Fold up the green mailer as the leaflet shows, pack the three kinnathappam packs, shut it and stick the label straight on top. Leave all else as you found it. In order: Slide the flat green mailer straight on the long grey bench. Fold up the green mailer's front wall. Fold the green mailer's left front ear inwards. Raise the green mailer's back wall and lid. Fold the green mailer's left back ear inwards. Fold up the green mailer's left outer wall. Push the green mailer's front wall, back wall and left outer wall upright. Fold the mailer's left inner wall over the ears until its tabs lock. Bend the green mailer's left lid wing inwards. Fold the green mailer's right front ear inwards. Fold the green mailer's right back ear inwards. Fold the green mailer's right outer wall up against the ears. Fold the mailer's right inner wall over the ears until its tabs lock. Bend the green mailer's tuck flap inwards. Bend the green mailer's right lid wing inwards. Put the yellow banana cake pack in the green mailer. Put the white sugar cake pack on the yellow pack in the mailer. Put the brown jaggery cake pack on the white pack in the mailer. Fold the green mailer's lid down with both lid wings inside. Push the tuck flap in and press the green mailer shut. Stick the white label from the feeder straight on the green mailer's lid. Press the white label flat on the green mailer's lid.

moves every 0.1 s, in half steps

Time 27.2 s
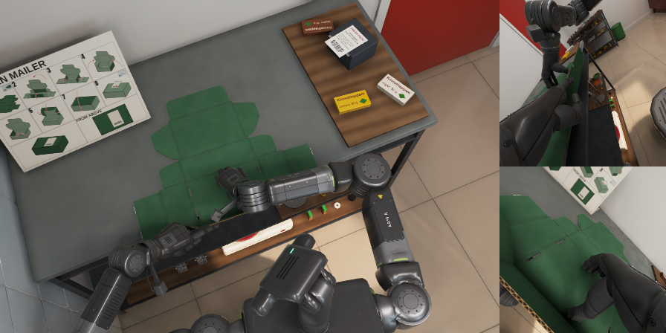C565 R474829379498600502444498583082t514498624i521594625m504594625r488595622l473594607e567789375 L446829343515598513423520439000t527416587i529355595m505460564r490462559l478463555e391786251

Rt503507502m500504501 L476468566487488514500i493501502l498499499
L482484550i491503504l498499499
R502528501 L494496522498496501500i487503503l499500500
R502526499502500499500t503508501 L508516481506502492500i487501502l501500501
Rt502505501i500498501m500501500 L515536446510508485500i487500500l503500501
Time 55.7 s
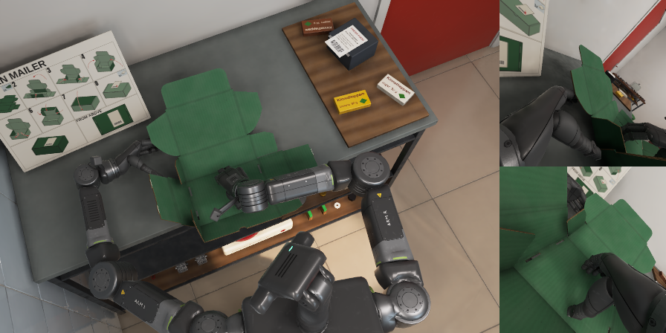C565 R474829380498600502445498584079t515499624i521594625m504593626r488595622l473595607e567788375 L426820406596526485485499401096t515513623i521394624m504394625r488393622l472397603e401812315

R504502499502500501500m499499500 L549504520516516498500
L546504519516516498500
R504502499 L532502510
Rm500501500
hold
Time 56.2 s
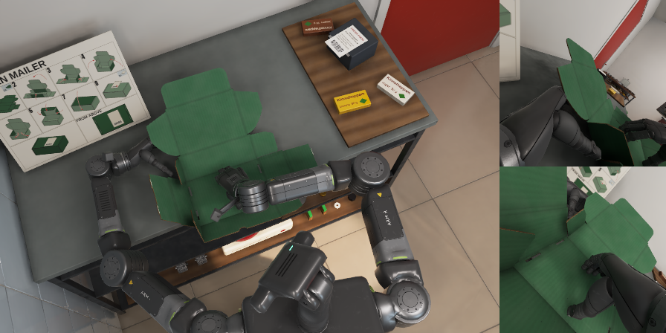C565 R474828380498600502445497584078t515500624i521594625m503592626r488595622l473595607e567788375 L433821409594526479477507403096t515513623i521394624m504394625r488393622l472397603e407814322

Rt498502500m500502500
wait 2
R503480495504502501500t498503500i500497501m501500500r500499500l500498501
R502456491507506502500t499507500i500491501m501493500r500494500l500493502
R497426482510508506500t501511500i500487500m500488500r500488500l500488502
R498414476510512508500t501511500m500488500r500488500l500489501e480448493 L503496497
